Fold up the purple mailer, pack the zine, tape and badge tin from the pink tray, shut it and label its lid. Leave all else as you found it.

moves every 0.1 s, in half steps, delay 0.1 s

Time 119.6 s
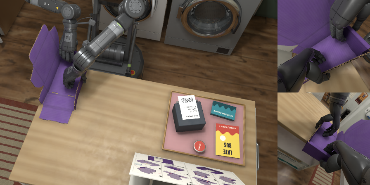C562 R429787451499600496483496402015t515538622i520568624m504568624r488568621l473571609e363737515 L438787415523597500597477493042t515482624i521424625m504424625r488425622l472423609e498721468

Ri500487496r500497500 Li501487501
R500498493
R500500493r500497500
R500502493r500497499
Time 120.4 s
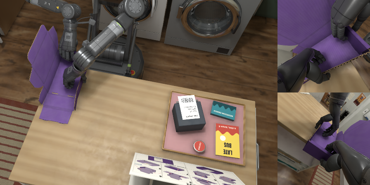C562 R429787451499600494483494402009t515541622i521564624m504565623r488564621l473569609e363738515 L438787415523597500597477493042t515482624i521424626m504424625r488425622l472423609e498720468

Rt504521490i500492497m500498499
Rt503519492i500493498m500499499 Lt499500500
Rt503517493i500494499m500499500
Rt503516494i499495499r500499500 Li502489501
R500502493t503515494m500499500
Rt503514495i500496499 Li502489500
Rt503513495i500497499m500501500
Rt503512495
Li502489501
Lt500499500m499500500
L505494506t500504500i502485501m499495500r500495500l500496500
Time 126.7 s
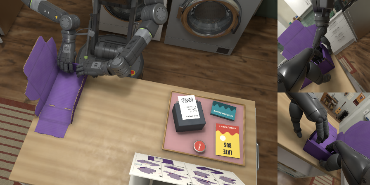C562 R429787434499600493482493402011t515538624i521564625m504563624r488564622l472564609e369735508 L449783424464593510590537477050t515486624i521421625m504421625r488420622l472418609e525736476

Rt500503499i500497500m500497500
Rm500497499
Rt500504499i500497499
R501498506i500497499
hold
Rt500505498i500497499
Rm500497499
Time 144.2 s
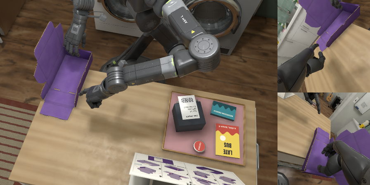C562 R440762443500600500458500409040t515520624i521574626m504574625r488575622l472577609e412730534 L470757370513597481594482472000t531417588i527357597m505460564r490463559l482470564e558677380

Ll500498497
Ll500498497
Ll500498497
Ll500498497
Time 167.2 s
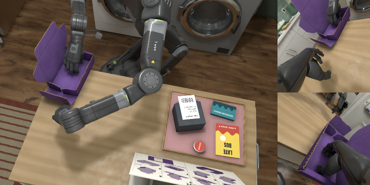C562 R436789437500600501471501404041t515520624i521577626m504574626r488575622l472577609e430759536 L439771358504600498564496423058t519483625i521401624m504419624r487423621l475431610e514722377

Ri501493500 L468486551531512521500i500499501m500488501r500488500l500488496
Ri501492500 L469488549532512520500t499505499r500492499l500493497
L470490547531512519500
Ri501492500m500499500 L469490549530510520500
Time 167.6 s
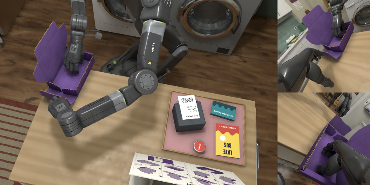C562 R436789437500600501471501404042t515520624i521577626m504576625r488575622l472577609e430759536 L432768368490598520556522420092t515506625i521398625m504400625r487400622l472402606e510726380

Ri501491499 L469490549530510520500
L468488551530512520500
L468488551530512520500
Ri500491499 L468490551530512520500
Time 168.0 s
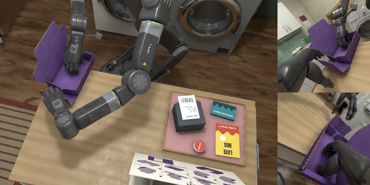C562 R436789437500600501471501404041t515520624i521576626m504575625r488575622l472577609e430759536 L425766379479589541545546423094t515508624i521399625m504399625r487398621l472399604e503731383

Ri500490499 L472496544529510518500
L482520529519506511500
L494544513
L501558503
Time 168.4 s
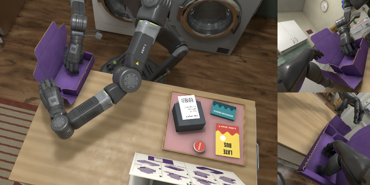C562 R436789437500600501471501404041t515520624i521576625m504574625r488575622l472577609e430759536 L419766387472577558533564431094t515508624i521399625m504399625r487398621l472399604e495735388

Ri501489499 L502554501
L501532503
L501510503
Ri500488499
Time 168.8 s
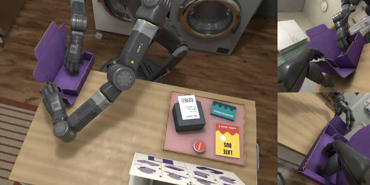C562 R436789437500600501471501404040t515520624i521576625m504574625r488575622l472577609e430759536 L419777388473576559533565431094t515508624i521399625m504399625r487398621l472399604e489735391

hold
Rm501500500
hold
Rm500501500
Rm499500500 L502496504
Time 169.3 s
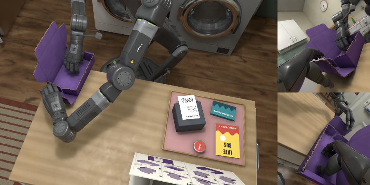C562 R436789437500600501471501404040t515520624i521574626m505574625r488575622l472577609e430759536 L419777388473576558533564431094t515508624i521399625m504399625r487398621l472399604e489735391

hold
hold
hold
Ri500490498 L504502515
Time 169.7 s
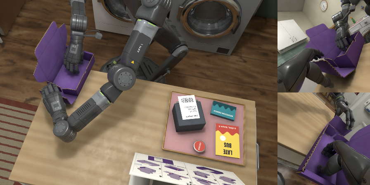C562 R436789437501600501471501404040t515520624i521574626m504574625r488575622l472577609e430759536 L419776388473577558533564431094t515508624i521399625m504399625r487398621l472399604e490736391

L508502527
L513498533502502501500e546524493
Ri500493499 L513488531503502502500e539516493
Rm501500501 L512484528505506503500
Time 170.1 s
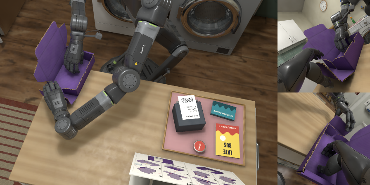C562 R436789437500600501471501404038t515520624i521572625m503574625r488575622l472577609e430759535 L420777392473576559533565431094t515508624i521399625m504399625r487398621l472399604e496739391

Ri500495500 L511480527507508505500
Ri500496500 L508478527508512503500t501500500
Ri500498500 L508480527508514503500
Ri500498500 L510480528508514503500
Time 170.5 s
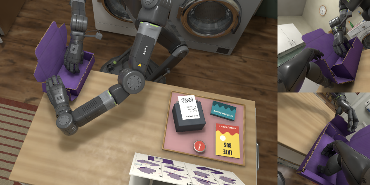C562 R436789437500600501471501404038t515520624i521570625m504575625r488575622l472577609e430759535 L423773397474573563528568432095t514508624i521399625m504399625r487398621l472399604e500741390

Ri500499500 L511484530506514502500t501498501
Ri500500501 L511488530507516500500
Ri500501501m501499502 L509492530507516500500
L505494521504510501500
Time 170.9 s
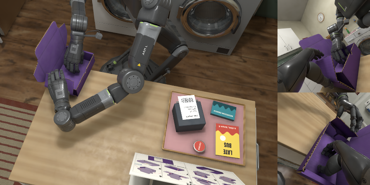C562 R436789437500600501471501404038t515520624i521570625m504575625r488575622l472577609e430759535 L425770402480570569519571433095t514509624i521399625m504399625r487398621l472399604e499742391

Ri500502501 L502498511502504501500t502497501
Ri500503501
Lt501496501
Ri499504501
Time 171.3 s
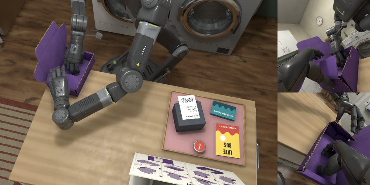C562 R436789437500600501471501404038t515520624i521571625m504575625r488575622l472577609e430759535 L426770405483569571516573433095t515509624i521399625m504399625r487398621l472399604e498742392

Ri499505501m500498501 L499500502t500499500i500506500m500506500r500506500l500504502
L499504502498502499500t500501500i500512500m500511500r500512500l500509504
Ri500506501 L501506503494504498500i500512500m500512500r500513500l500510504
Ri500507501 L502508501494504498500t500497501i500502500m500502500r500505500
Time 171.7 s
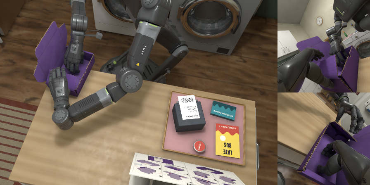C562 R437789437500600501471501404038t515520624i521571625m504575625r488575622l472577609e430759535 L426770405483569571516573433089t515509624i521406625m504405625r487405621l472404606e497742392

Rm501497501 L500506500494504498500t501489502i500499500l500501500
Ri500508501 L500508500494504498500
L499508502494504498500t501490501i500501500m500501500r500501500l500499500
Ri500509501 L499506502496502499500t501492501i500502501r500502500l500501501
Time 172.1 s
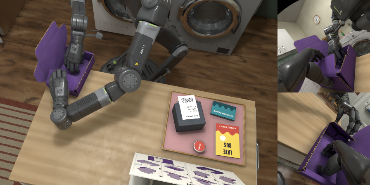C562 R437789437500600501471501404039t515520624i521571625m504575625r488575622l472577609e430759535 L426772405486572568514569429081t515504625i521409625m504407625r487410621l472409608e496741392

L499506502491504499500m500502500
Ri500510501 L499508504485506497500i500504500r500502500l500502501
Ri500511501m501496501 L498510506482508498500
L498510506482510498500
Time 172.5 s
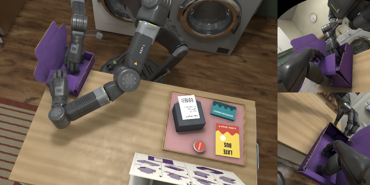C562 R437789437500600501471501404039t515520624i521572625m504576625r488575622l472577609e430759535 L426774404489577563513564424076t514500625i521409626m504409625r487412621l472410609e495740392

L498508506481510496500t501496500m500502500r500501500l500501500
Ri501510500 L498506506479510498500
L499506504484508499500t500497500i500501500r500502500l500501500
Ri501509501 Lt500496500i500502500m500502500r500502500l500502500
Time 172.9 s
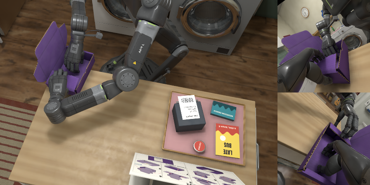C562 R437789437500600501471501404039t515520624i521574625m505574625r488575622l472577609e430759535 L426776405495585552508553415070t515497625i521412626m504410625r487413621l472412609e494739391

Rm500498501 Lr500502500
Li500502500m500502500r500502500
Ri500506501 Lt500496500i500503500m500502500r500502500l500501500
Rm499498501 L499500502498500499500
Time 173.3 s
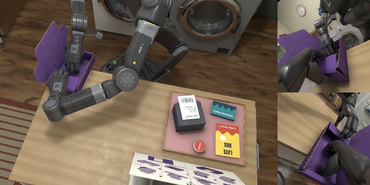C562 R437789437500600501471501404040t515520624i521576625m505574625r488575622l472577609e430759535 L426776405496587550507550414068t515495625i521413625m504412625r488416621l472414609e494738391

Ri500505501 L499504502491504499500m500502500r500501500l500502500
Ri501505501m499499500 L498508503483508500500t501496500i500502500r500502500
L498510503478512500500t501496500i500503500m500502500l500502500
Ri501504501 L498510503478512500500t500495500i500503500m500503500r500502500
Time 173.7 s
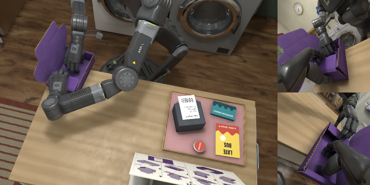C562 R437789437500600501471501404040t515520624i520576625m504573625r488575622l472577609e430759535 L426778405497589545505545411063t515493625i521416625m504414625r488417621l472416609e494738391

L498510503478512500500i500503500m500503500r500503500l500502500
Ri501503501m500500501 L499512502477510501500i500503500m500503500r500503500l500503500e500488493
L499512502477510501500t500497499m500503500r500503500e500488493
Ri501502501m500501500 L499514502477512501500r500501500
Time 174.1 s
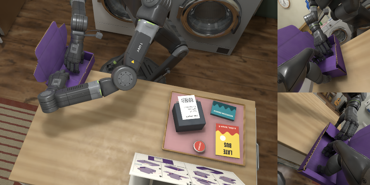C562 R437789437500600501471501404040t515520624i521577625m504573625r488575622l472577609e430759536 L426780405500595531497531405056t515489625i521419625m504416625r488420621l472419609e493736390

L499516502477512501500i500501500
Ri501501501m501501500 L499516502477512501500
Rm501501501 L500512500484506499500
Ri501500501 Lt500495500i500506500m500506500l500502500
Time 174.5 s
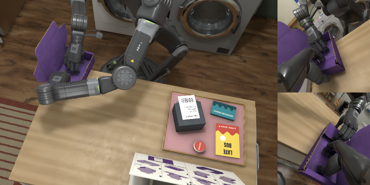C562 R437789438500600501471501404040t515520624i521577625m504573625r488575622l472577609e430759536 L426783405501599515489515402053t515487624i521420625m504418625r487420621l472420609e492735390

Ri501500501m500502500 Ll500506500
R500500500500500500500 Lt500495500m500506500
Ri501499500 Lt500495499i500505499m500507499l500506500
R500500500 Li500505499m500507499r500501500l500504500
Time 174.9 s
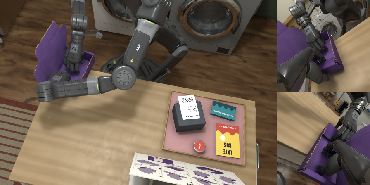C562 R437788438500600500471500404041t515520624i521577626m504575625r488575622l472577609e430759536 L426783405502599513488513402045t515482624i521424626m504421626r488421621l472425609e492735390

Ri499498499m500499500 Lt500495499i500504499m500506499l500504500
Lt500496500i500503500
Ri499498500 Lt500496500i500503500
Lt500494499i500503500m500504499r500501500l501502500
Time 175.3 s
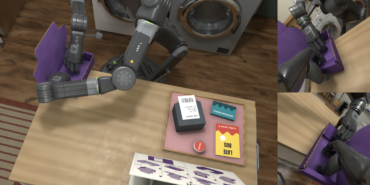C562 R437789437501600500471501404040t515520624i521575625m504575625r488575622l472577609e430759536 L426783404502599513488513402038t515480624i521429625m504425625r488422621l472430609e492735390

R501506506503500499500 L499500504494504501500t500492499i500504500m500505500
R502518511508500498500 L500502507486508503500t501491499i500504500l500502500
R503524514511500498500i500499500 L500504507486508503500t501490498i500505499m500505499r500501500l500502500
L501502506t500489498i500505499m500505499l500503500
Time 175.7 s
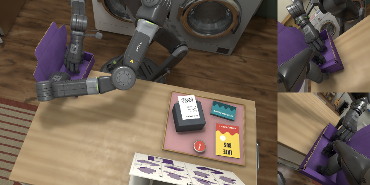C562 R437789437501600501471502404040t515520624i521575625m504575625r488575622l472577609e430759535 L426784404501600508486508401033t516478624i521432625m504429625r488422621l473432609e492734389

Ri500497500 Lt500489498i500505499r500501500
Rm499499500 L499500504500502500500t499492499i500502500r500501500
Lt499495499m500501500
Rm499499500 Lt499497499i500499500
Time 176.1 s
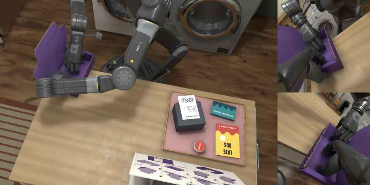C562 R437789437501600502471502404041t515520624i521576625m504575625r488575622l472577609e430759535 L426784404500600505484505401027t516476624i521435625m504432625r488423621l473434609e492734389

Ri500496500 L502500504500500500500t499494499i500501500r500501500
L502506501494500501500t500482496i500506499m500503499r500502500
L502514497492500502500t500480495i500507498m500504499
Ri500495500m501499500 L505518496489500502500t501479495i500509498m500506499r500503500l500502500
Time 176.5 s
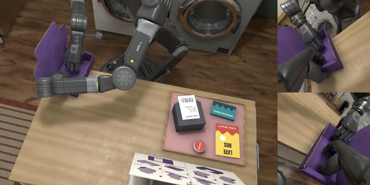C562 R437789437501600502471502404041t515520624i521576625m503575625r488575622l472577609e430759535 L426784404500600503483503401026t516475624i521435625m504432625r488425621l473435609e493734389

Ri500495501m501499501 L506518499490500500500t502482495i499509498m500506499l500503500
L504516498496500499500t502482495m500507499r500503500
R502524511 L502514494502500497500t502481494i499510497m500508498r500503500
Ri500493500 L500514493505500496500t503479493i500510497r500503499l501502499
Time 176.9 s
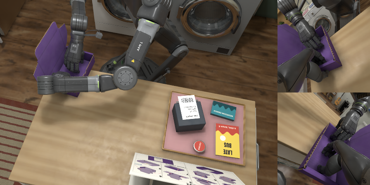C562 R437788438501600502471502404041t515520624i521576626m504574626r488575622l472577609e430759535 L426785403498600498483498401020t515471623i521437625m504434625r488428621l472436610e493734389

L499512494505500496500t503477492i500512496m501509497r500503499
Ri500492499m500501500 L499510494507498497500
L497508493507498497500t503477492i500513496m501510497r500502500l500501500
L498506492507500497500t503476492i499514496m500510497
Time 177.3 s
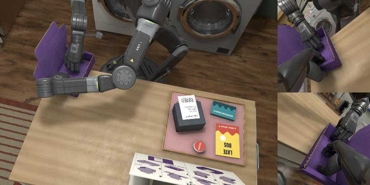C562 R437788438501600502471502404040t515520624i521576626m504573626r488575622l472577609e430759535 L426785403499600503483503402018t515469623i521437625m504434625r488431621l473436609e492734389

Ri500492499 L497506493505500496500t503476491i499515495m500511496r500502500
Ri501491499 Li499517494r500503500l500504499
Rm499502500 Lt503476490i500518493m500512495
Ri501490499 L499510494
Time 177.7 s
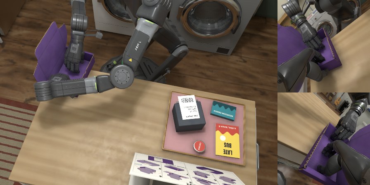C562 R437788438501600502471502404040t515520624i521576626m504573625r488575622l472577609e430759535 L426785402501600507482507402017t515467623i521436625m504434626r488432621l473435609e490734390

L499514494t503475489i499518493m500512495r500504499
Ri500490499 L501514496500496500500
Ri500489499m500501500
L499512497
